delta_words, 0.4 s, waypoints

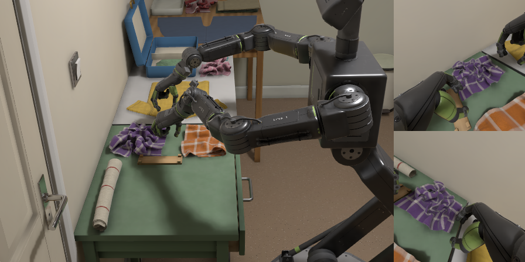R -152 953 1858, -2 99 -14, -100 -2 2, 40, tips 15 19 125, 24 74 125, 6 75 125, -10 40 66, -21 40 59. L -133 955 1658, -1 96 27, 99 5 -13, 40, tips 15 -19 124, 23 -74 125, 6 -74 125, -10 -40 66, -22 -39 60. Base. Camera 1828, -2 50 87, 100 3 0

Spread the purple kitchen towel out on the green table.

R left 32 down 33 away 4 cw 1 close 1t500499500m500500500r500500500l500500499 L left 50 down 29 near 1 tipaway 2 ccw 1 close 1t500501500i501500500m500500500r500500499l500500500 B500501500
